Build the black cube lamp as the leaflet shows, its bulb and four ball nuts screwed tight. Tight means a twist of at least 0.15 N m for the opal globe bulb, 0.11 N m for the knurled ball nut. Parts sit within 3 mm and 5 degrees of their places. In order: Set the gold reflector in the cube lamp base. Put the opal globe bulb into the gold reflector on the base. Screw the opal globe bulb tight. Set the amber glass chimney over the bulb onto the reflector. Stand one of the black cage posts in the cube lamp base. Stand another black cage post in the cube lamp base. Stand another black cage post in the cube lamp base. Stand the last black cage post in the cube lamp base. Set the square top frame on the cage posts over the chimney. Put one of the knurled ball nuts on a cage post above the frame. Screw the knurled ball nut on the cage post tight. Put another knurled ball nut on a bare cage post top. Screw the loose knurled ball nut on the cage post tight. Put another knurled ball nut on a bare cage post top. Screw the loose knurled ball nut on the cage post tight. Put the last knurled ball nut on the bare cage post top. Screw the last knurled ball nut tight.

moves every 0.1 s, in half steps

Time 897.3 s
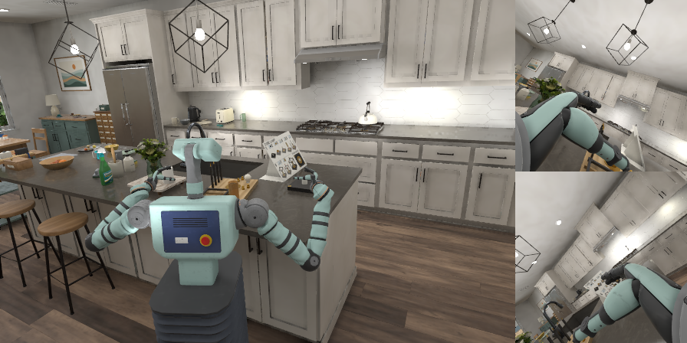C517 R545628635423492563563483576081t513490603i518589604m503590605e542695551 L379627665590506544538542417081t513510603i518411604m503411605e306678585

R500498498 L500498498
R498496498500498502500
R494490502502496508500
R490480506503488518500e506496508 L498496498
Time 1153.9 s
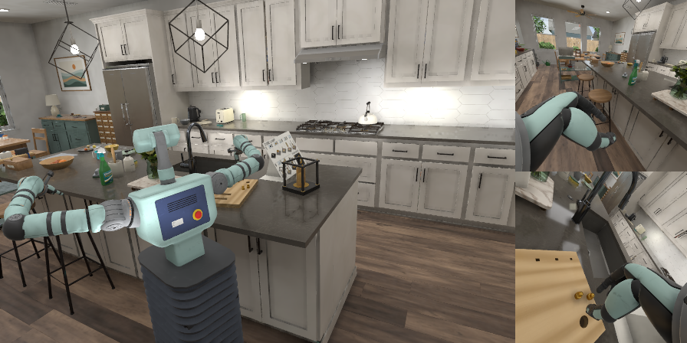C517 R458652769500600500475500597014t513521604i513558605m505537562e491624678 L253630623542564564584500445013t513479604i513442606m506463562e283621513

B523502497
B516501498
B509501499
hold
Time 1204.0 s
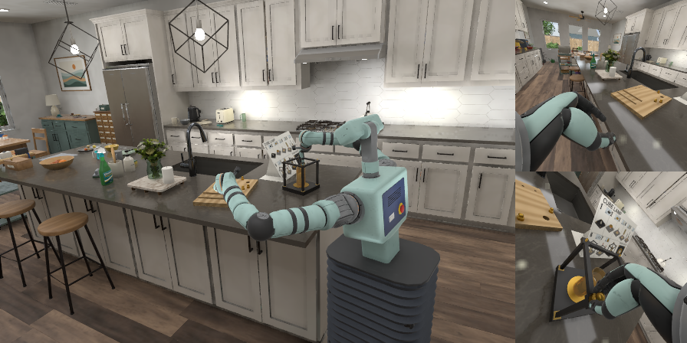C517 R558642721500600500498500600011t512528604i519551605m505553605e633606687 L458630595536564568588500453013t513479604i513442606m506463562e496621490

R504496500500530500500
R504496498500528500500
R504498498500528500500t503519493i499493498m500489496
R504498498500530500500m500490496
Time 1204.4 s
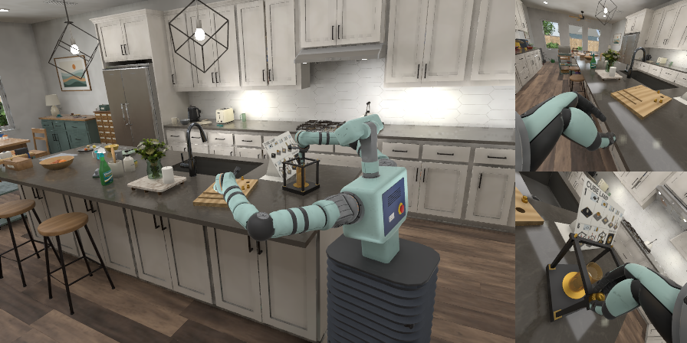C517 R558642721500600500520500598011t512528604i520550605m505553605e628604686 L459630595536564568588500453013t513479604i513442606m506463562e496621490

R502498498500530500500t503518494i499494498
R502496500500530500500t504517494
R504498500500530500500t504516494i499495498
R504498498500530500500t504515494m500491496
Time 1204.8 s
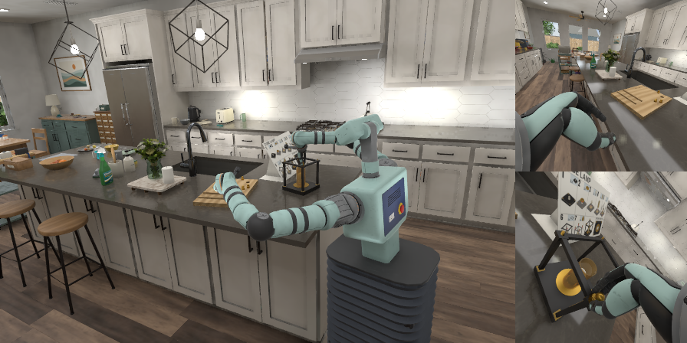C517 R558642721500600500541500591011t512528604i520550605m505553605e622601684 L458630595536564568588500453013t513479604i513442606m506463562e496621490

R504496498500530500500t503515495i499496498
R502496498500522500500t504515495
R502498500500510500500t504517494i498494498m499490496
R504496498t505519493m499489495
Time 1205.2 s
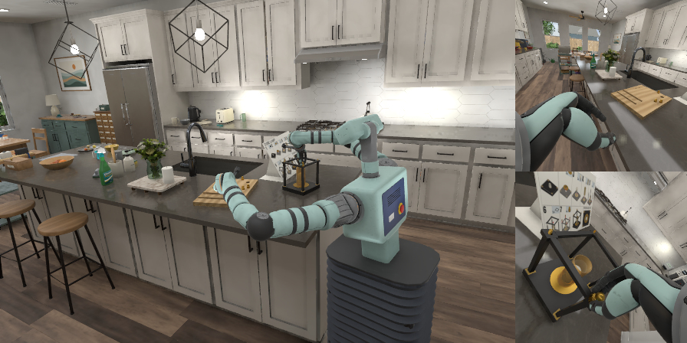C517 R558642721500600500555500583012t511528604i520550604m506554605e618600682 L458630595536564568588500453013t513479604i513442606m506463562e496621490

Rt505520493i498493498m499488495
Rt505520492
hold
Rt504514495i499494498m499491496
Rt501505499i500498500m500497499
